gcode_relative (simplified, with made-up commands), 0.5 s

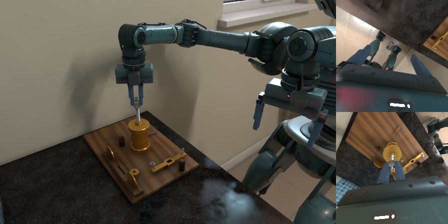R 554 -261 210, 1 -1 -100, -94 34 -1, 16. L 306 98 248, 1 0 -100, 48 -88 0, 110. Base. Camera 733 402 586, -34 -78 -52, -91 40 -1

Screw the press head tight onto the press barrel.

T1 G91 G1 X-0.2 Y0.1 Z5.7 A0.2 B0.0 C-18.0 S30.5
